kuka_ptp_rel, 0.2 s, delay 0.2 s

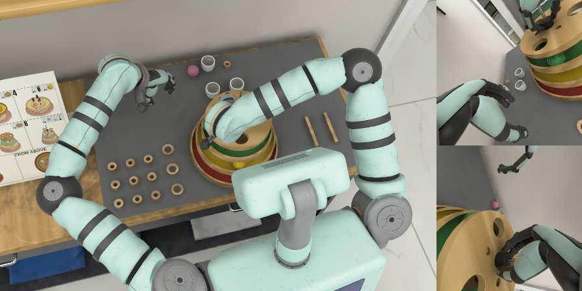R joints 141 39 -100 111 127 -117 130, 480 -56 197, -4 -46 -89, 100 -9 0, 18, tips 9 23 104, 20 54 104, 5 54 105. L joints 100 59 -63 84 129 -78 2, 611 107 184, 0 0 -100, -39 92 0, 44, tips 12 -11 105, 20 -68 106, 5 -67 105. Torso joints 135. Base. Camera -42 256 1226, 40 -20 -89, -36 -93 5

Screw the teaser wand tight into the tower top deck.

R: PTP_REL {A1 0.92, A2 -2.16, A3 -2.30, A4 -3.86, A5 5.35, A6 -1.41, A7 3.26}
R: GRIP(3.6)
L: PTP_REL {A1 -0.10, A2 -0.01, A3 0.00, A4 -0.02, A5 -0.02, A6 0.06, A7 -0.08}
L: GRIP(44.0)
